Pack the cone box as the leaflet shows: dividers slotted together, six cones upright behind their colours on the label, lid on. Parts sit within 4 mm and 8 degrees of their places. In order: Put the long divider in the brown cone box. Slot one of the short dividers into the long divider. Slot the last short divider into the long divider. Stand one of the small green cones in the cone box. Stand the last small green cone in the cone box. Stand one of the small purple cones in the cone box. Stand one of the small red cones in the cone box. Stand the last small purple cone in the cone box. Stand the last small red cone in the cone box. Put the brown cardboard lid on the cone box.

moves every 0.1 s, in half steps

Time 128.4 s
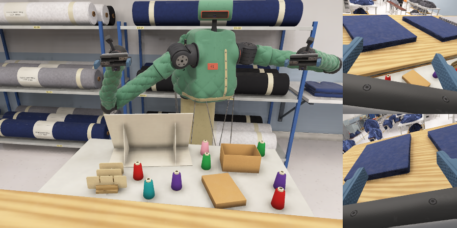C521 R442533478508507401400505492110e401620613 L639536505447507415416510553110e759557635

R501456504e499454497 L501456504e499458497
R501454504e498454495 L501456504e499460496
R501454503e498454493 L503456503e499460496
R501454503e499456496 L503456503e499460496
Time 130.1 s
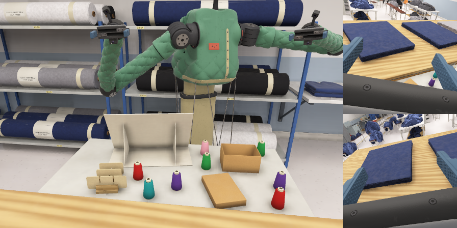C521 R442507478508507401400505492110e401591615 L639509505447507415416510553110e759528635

B499498493
B498494477
L497496503 B496490461
B494486448
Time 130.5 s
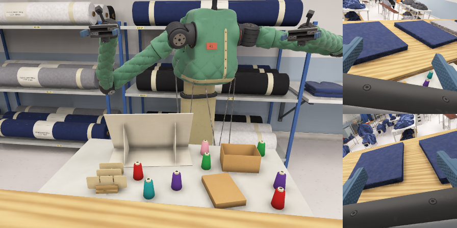C521 R425506489500507400400504500110e396591625 L624509500440507420421510560110e755528623

B493484438
B493483437
B494485443
B495487451
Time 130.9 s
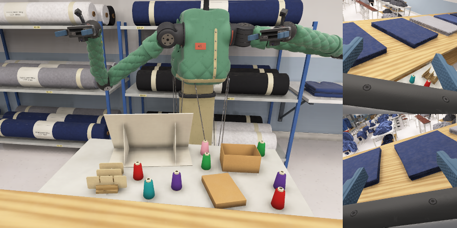C521 R388507517483507402402505518110e386591656 L585509493427507432433511573110e738528591

B497491467
hold
hold
hold
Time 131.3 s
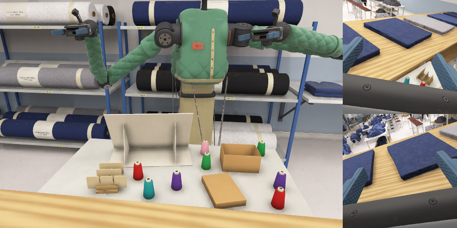C521 R383506524479507403402504522110e383590666 L579509492425507435435510576110e732528582

hold
hold
hold
hold
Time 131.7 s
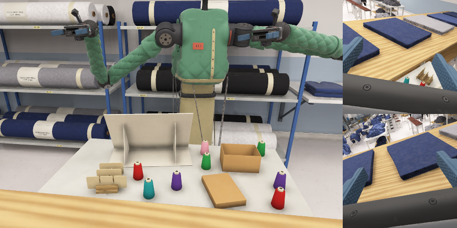C521 R382507524479507403402505522110e384591667 L578509492425507435435510576110e731528581

hold
hold
hold
hold
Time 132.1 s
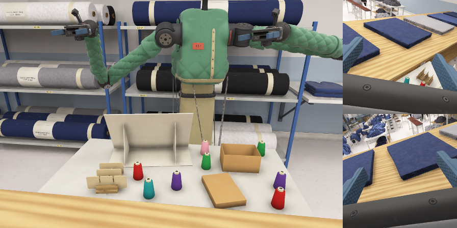C521 R383506524479507403402505522110e383591666 L578509492425507435435510576110e731528581

hold
R502500501
R503502497500498500500
R506504494502498501500e496498486
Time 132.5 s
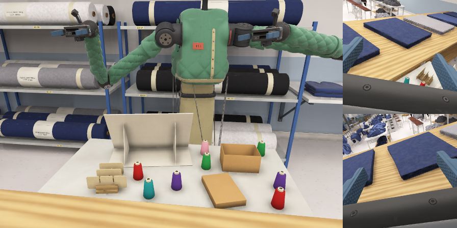C521 R383507523480507402402505521110e384591666 L578509492425507435435510576110e731528581

R510508489504496499500e496500482
R512510483e496502480
R514514479504496499500e497502478
R517518476504494499500e498502476
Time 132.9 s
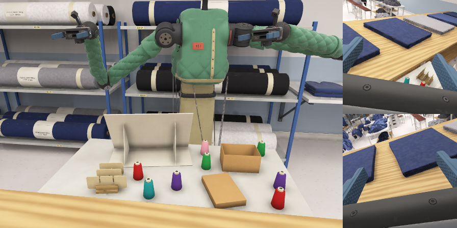C521 R385511518483511402402504518110e384592663 L578509492425507435435510576110e731528581

R518520472506492500500e497502472
R521524469506492502500e496502469
R527526465506490502500e497502467
R531528460508488501500e497504461
